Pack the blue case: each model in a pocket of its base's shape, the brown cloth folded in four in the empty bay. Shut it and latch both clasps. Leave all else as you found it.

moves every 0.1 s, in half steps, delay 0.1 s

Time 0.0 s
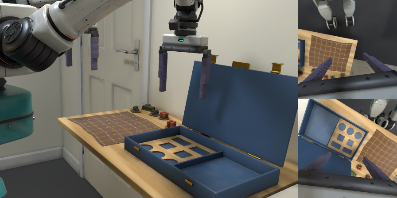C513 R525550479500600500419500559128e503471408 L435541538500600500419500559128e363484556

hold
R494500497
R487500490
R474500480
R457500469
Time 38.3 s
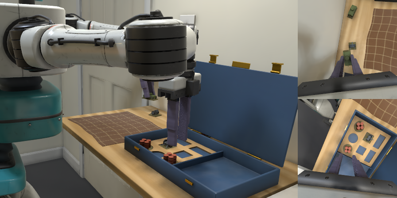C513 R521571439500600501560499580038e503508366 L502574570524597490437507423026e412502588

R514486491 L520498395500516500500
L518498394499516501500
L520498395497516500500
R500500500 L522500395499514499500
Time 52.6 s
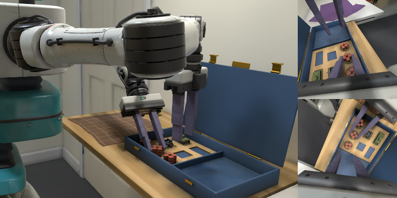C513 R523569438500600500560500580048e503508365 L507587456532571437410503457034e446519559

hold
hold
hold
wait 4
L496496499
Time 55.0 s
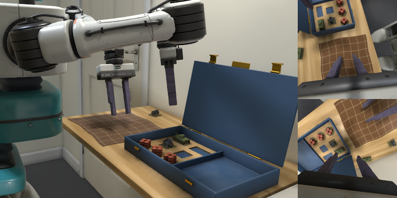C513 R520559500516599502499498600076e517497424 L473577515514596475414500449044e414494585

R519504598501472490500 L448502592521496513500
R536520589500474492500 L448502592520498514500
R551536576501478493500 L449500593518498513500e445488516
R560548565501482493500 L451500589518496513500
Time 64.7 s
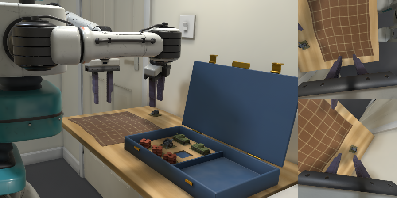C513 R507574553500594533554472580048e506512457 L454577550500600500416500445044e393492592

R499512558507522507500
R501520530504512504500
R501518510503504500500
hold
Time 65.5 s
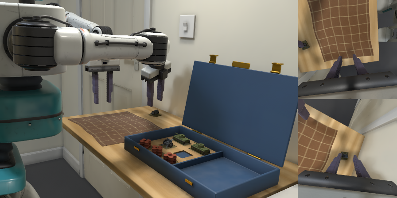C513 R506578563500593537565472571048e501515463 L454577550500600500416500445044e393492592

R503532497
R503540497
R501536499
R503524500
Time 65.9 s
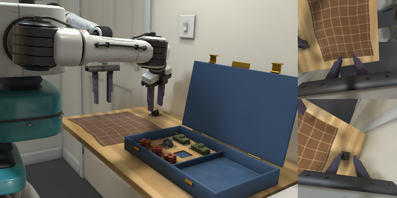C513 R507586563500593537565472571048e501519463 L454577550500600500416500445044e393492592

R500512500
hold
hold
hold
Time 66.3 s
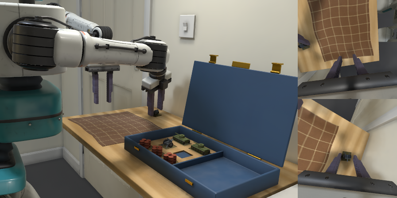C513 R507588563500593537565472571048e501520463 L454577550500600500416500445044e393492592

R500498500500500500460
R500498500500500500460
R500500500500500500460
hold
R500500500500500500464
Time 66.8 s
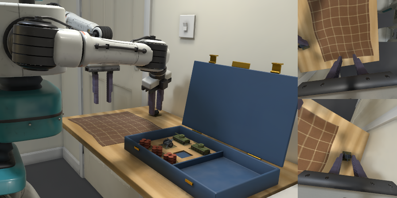C513 R507587563500593537565472571027e501519463 L453577550500600500416500445044e393492592

hold
R503506503
R503492503
R501470499
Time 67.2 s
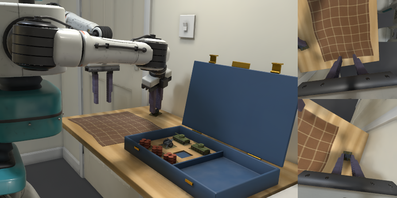C513 R507586562500593536565473571026e501519463 L453577550500600500416500445044e393492592

R501438487
R507434462499502499500 L500498500
R513454428500504500500
R515476405500506500500
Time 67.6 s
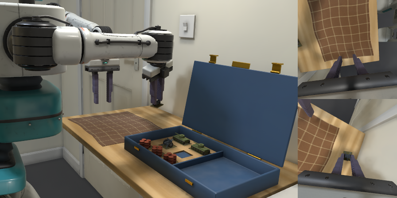C513 R509574554502593537566471569026e508512454 L453577550500600500416500445044e393492592

R520490395499506501500
R518500394497506503500
R518502394497506503500
R520500392499506501500
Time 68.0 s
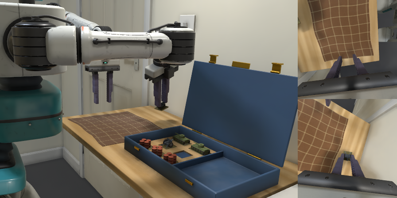C513 R513572531503593537570471566026e517511431 L454577550500600500416500445044e393492592

R520500392499506501500e515492394
R518502394499506501500
R518502394497506500500
R520502392496506501500
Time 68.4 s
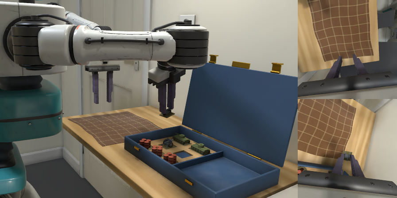C513 R517572507505593537573471562026e519510407 L454577550500600500416500445044e393492592

R520500392499506501500
R517500392499506501500
R518500394499506501500
R520500395499506501500
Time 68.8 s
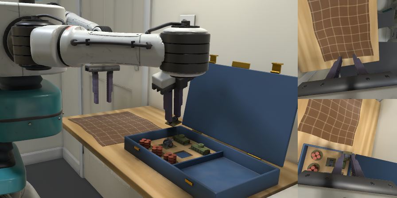C513 R521572484507593537576471559026e514511384 L454577550500600500416500445044e393492592

R520502392499506501500
R517504398497506500500
R515506411497506500500
R513512434
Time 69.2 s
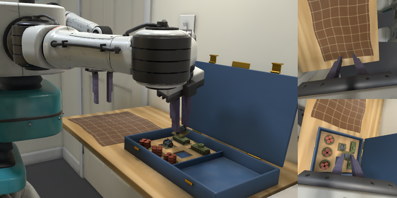C513 R525572462508593536578472555026e502512365 L454577550500600500416500445044e393492592

R507520465
R503520489
R501510499500502500500
hold
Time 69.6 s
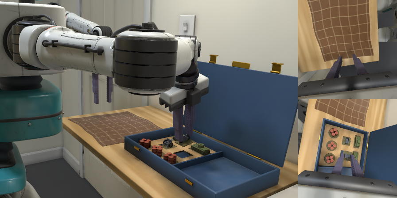C513 R526576457508593535579472555026e499513361 L454577550500600500416500445044e393492592

hold
R500508500500498500500
R501520499500496500500
R503532500500496497500
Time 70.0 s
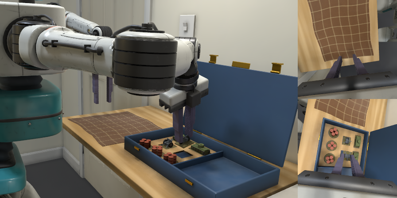C513 R526578457508593535578472556026e499513361 L454577550500600500416500445044e393492592

R503540500500494497500
R500534500
R500522500501498499500
R500516500
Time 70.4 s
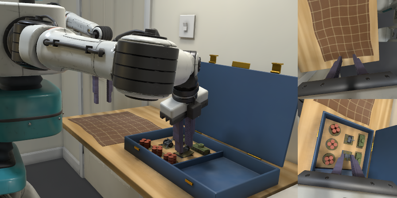C513 R527584457508593536576471558026e499515361 L454577550500600500416500445044e393492592

R500516500
R500518500
hold
hold
R499512499496502504500
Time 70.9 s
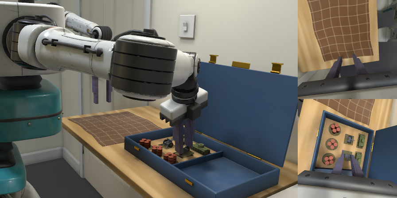C513 R527584457509593537576470558026e499515361 L453577550500600500416500445044e393492592

R499508499494502508500
R497508497490504513500
R494510497489504514500e521494524
R494514497492504511500
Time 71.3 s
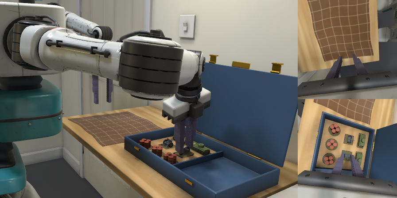C513 R527585457502595531579479558026e502514365 L453577550500600500416500445044e393492592

R496520496
hold
hold
R496516496
R494512494
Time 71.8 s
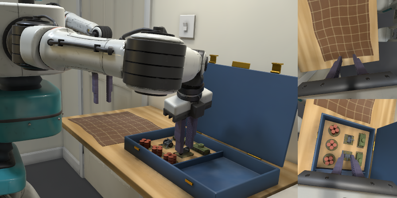C513 R527585457501595531580481557026e503514365 L453577550500600500416500445044e393492592

R494508494494500506500
R493506493492502511500
R492506494490502513500
R493506496492502511500
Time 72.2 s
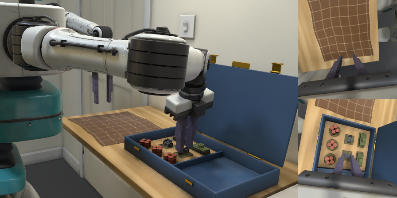C513 R526585457496596527581487557023e504514367 L454577550500600500416500445044e393492592

hold
R496504496
hold
hold
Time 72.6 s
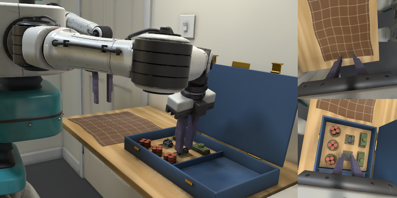C513 R526585456495596526582489557023e505514368 L454577550500600500416500445044e393492592

R496504496499500501515
hold
hold
hold
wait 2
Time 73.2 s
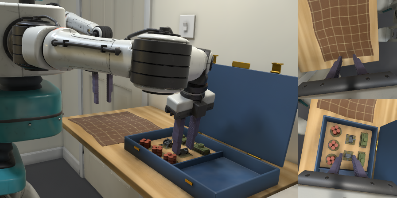C513 R526585456494597525582490557038e505514368 L454577550500600500416500445044e393492592

R499494501
R499486501
R497470506
R490452513497500500500
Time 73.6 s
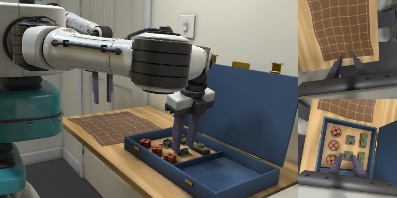C513 R525582456494597525582490557038e505513368 L454577550500600500416500445044e393492592

R473452530494502500500
R455470551490502499500
R444490565489502497503e540484573
R439500569487502496500e540480585
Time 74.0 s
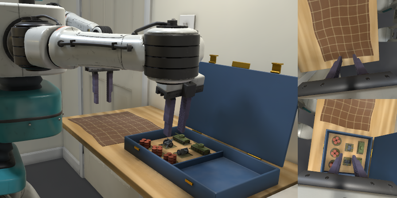C513 R516575467496598519583493556038e512510379 L454577550500600500416500445044e393492592

R438504568487502499500e537486596 Le501500499
R439504567487502499500
R439506569489502497504
R438508568489502497500
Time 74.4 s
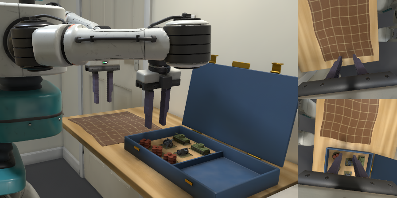C513 R502576482498600508583497555042e518507402 L454577550500600500416500445044e393492591

R442504564489502497500
R451502555492500497500
R462502544494500497500
R475502528
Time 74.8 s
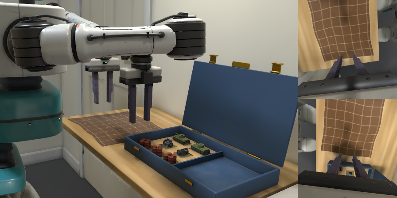C513 R491577494500600501584499555042e518506424 L454577550500600500416500445044e393492591

R486502514499500501500
hold
R499500501
hold
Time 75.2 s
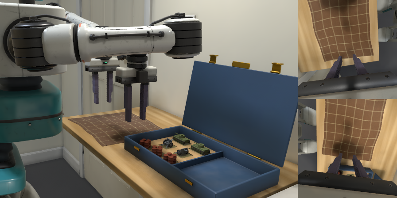C513 R490577496500600500584500554042e518506426 L454577550500600500416500445044e393492592

R500500500
R500506500 L500506500
R500518500 L500518500
R503534500 L500536500500502500500
R503552500 L500552500
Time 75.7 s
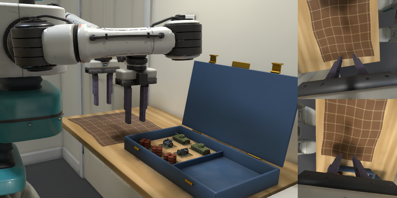C513 R490581496500600500584500555042e518508426 L454581550500600500416500446044e394494592

R501554499e500518503 L499554499
R500542500e500512503 L499542499e511512500
R500526500e500514503 L500528500
R500520500 L500520500
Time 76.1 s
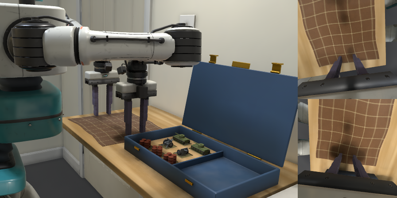C513 R490590496500600500584500555042e518512427 L453590550500600500416500446044e397497592

R500514500 L500514500
hold
R500506500500500500490 L500508500499500501490
R500506500500500500490 L500508500499500501490
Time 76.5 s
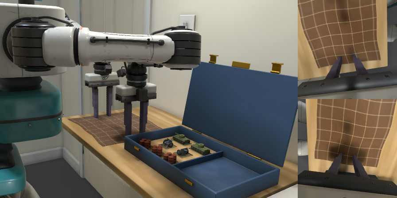C513 R490591496500600500584500555042e518513427 L453591550500600500416500446044e397498592

R500506500500500500490 L500508500500500500490
hold
R501506501500500500490 L499508501499500501490
R501506501500500500490 L499508501497500500490
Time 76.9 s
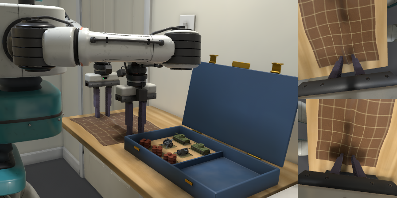C513 R490591496500600500584500554032e518513427 L453591550500600500416500446024e397498592

R501506501500500500490 L499508501499500499490
R500506500500500500490 L499508501500500500490
R500506500500500500490 L499508501500500500490
R500506500500500500493
